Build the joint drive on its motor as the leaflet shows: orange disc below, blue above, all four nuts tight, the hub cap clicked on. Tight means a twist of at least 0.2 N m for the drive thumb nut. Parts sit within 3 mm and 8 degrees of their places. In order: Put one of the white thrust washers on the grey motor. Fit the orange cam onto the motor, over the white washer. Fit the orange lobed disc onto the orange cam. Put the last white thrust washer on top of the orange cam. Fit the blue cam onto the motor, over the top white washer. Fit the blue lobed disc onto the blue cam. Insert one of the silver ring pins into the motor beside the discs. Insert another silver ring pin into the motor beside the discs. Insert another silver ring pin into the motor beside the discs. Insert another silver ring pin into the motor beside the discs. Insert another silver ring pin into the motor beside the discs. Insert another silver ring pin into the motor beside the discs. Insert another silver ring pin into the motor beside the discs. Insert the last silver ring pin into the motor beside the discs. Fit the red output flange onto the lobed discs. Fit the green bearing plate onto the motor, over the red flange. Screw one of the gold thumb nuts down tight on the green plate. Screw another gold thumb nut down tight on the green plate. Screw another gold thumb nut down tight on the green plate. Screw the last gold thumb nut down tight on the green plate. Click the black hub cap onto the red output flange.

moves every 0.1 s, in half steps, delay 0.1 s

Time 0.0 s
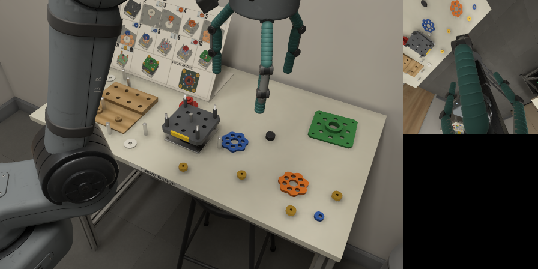C543 R523593380500600500586500450128e472532354

hold
B505500500
B518500500
B534500500
B544500500
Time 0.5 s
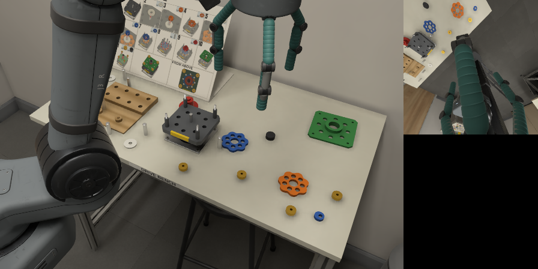C543 R526592385500600500586500450128e475532360

B543500500
B532500500
hold
hold
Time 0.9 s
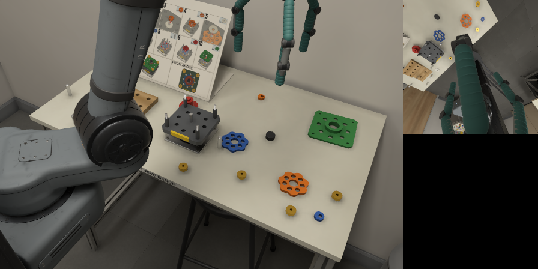C543 R534594400499600499586500450128e482532373

hold
hold
hold
hold
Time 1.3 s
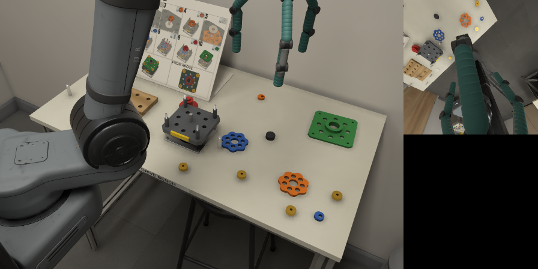C543 R533593398500600500586500450128e482532372

hold
hold
hold
hold
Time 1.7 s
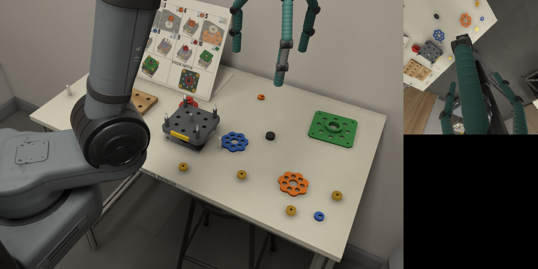C543 R533593398500600500586500450128e482532372

R490486505
R475478513500502500460
R451504529500504500460
R431542539500504500460
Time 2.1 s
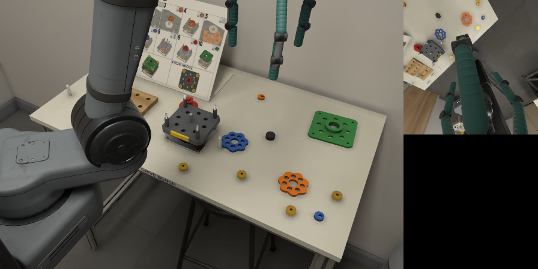C543 R528592401500600500586500448122e478531373

R419566546500504500460
R418574545500506500460
R420578545500506500460
R421580543502506501460
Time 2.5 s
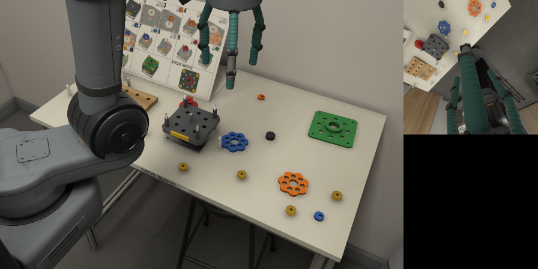C543 R511607411501600499584499445087e465529373

R421582543502504501463
R422582541502504501500
R423580544502506501500
R423580544502506501500
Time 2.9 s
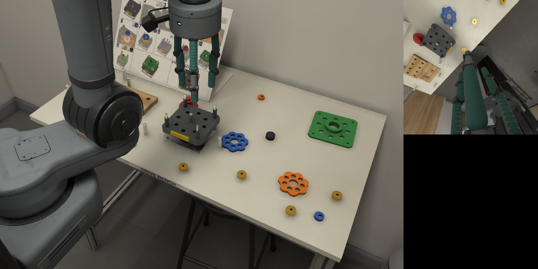C543 R494626421500600500581500442051e459529378

R421582543500506500500
R421582543
R423580544502504501500
R423580544502506501500
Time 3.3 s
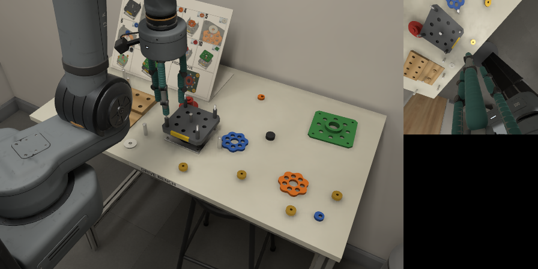C543 R477644430500600499579499439050e457530392

R424582542502506501500
R426584543502506501500
R426584543
R429586543502504501500
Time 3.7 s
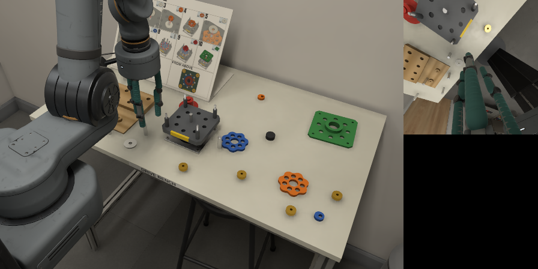C543 R458665441500600498576499435050e453535415

R437584536503504499500
R449578532504504500500
R466562521
R484544511
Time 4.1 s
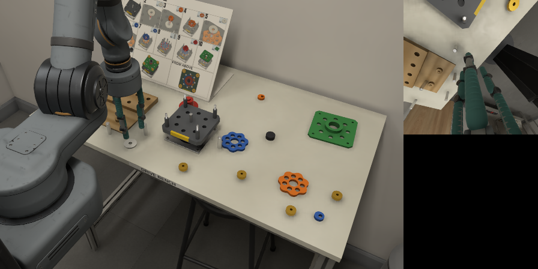C543 R449680446500600499575500433050e447547436

R497522505e503522518
R501506503e504508500
R502500501500500500500e504502498
Re503500499
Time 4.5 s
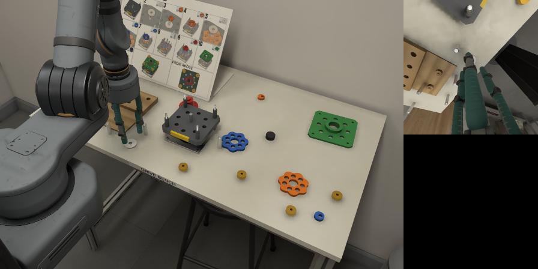C543 R448682447500600500575500434050e447549438

hold
hold
R502518501
R502534501
